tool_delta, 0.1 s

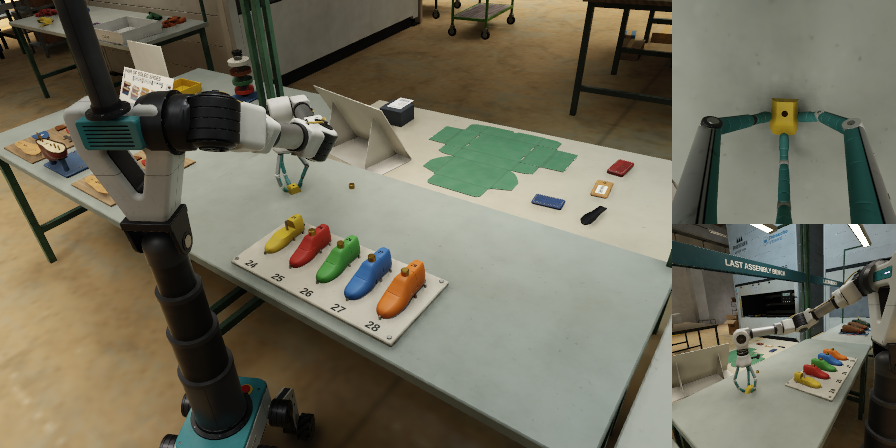R -252 942 1633, 0 100 0, -100 0 2, 37, tips 0 -27 199, 23 15 199, -17 10 197. Base. Camera 954, -5 57 82, 100 10 0

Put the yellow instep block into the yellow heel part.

R506500482500500496485t500506499i494492498m501499500 B500500500
